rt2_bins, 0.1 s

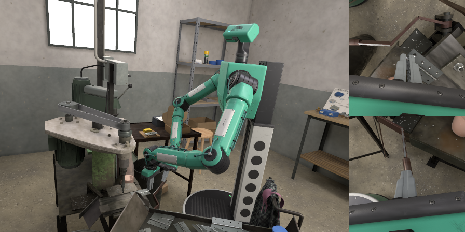R 433 135 66, 21 67 -71, 96 -29 1, 0. L 490 301 117, 0 -1 -100, 42 91 -1, 4. Base. Camera 325 1344 836, 6 -96 -27, -99 -9 9

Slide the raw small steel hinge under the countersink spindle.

0 128 128 128 128 128 128 255 127 128 128 133 129 89 245 128 128 128
